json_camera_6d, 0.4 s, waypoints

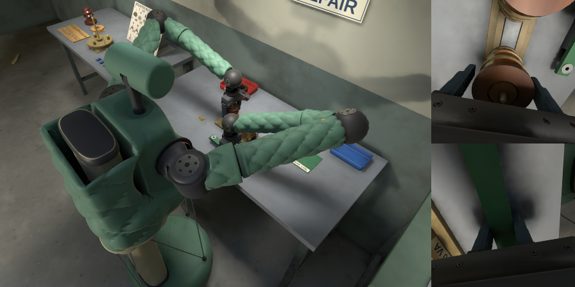R 73 49 1418, 1 68 74, -73 51 -46, 32. L 85 -168 1488, 1 67 74, -73 51 -46, 94. Base. Camera 1092, -1 -68 -74
{"right": {"position": [0.073, 0.049, 1.418], "rotation": [0.682, 0.534, -0.500, -0.731, 0.508, -0.456], "gripper": 0.032}, "left": {"position": [0.085, -0.168, 1.488], "rotation": [0.684, 0.534, -0.496, -0.729, 0.511, -0.455], "gripper": 0.094}, "base": [0.000, 0.000, 0.000]}

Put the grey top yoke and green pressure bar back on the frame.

{"right": {"position": [0.073, 0.044, 1.413], "rotation": [0.682, 0.534, -0.500, -0.732, 0.508, -0.454], "gripper": 0.022}, "left": {"position": [0.081, -0.221, 1.432], "rotation": [0.688, 0.531, -0.495, -0.726, 0.514, -0.457], "gripper": 0.094}, "base": [0.000, 0.000, 0.000]}
